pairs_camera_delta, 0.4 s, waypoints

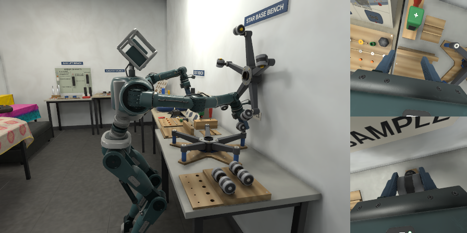R 443 61 1313, 45 84 29, 20 22 -95, 50. L 112 -169 1685, 27 92 28, 20 23 -95, 64. Base. Camera 500, 0 -97 -23

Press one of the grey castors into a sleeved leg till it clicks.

R: position x=+0 y=+6 z=+1 rotation rx=-0.1 ry=-0.1 rz=+0.6 grip=+18 | L: position x=+0 y=+0 z=+0 | base forward=+0 left=+0 turn_left=+0.0
